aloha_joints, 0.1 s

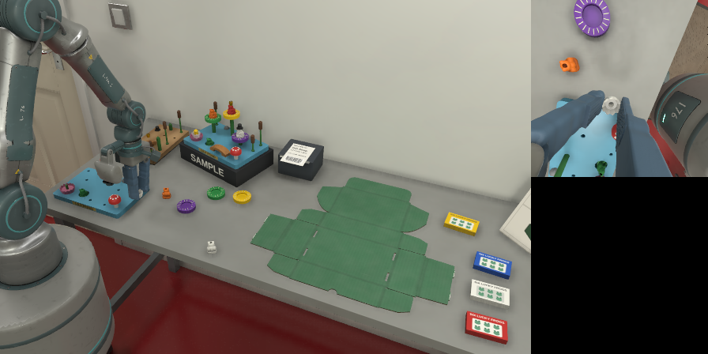R joints 4 19 134 -2 34 -94, 376 -30 67, -12 -1 -99, -99 -3 12, 25. Torso joints 134. Base. Camera -438 -874 901, 73 37 -57, 45 -89 -1
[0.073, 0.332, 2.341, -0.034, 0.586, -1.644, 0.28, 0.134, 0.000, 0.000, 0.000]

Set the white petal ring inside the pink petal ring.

[-0.041, 0.285, 2.351, 0.002, 0.629, -1.562, 0.22, 0.134, 0.000, 0.000, 0.000]
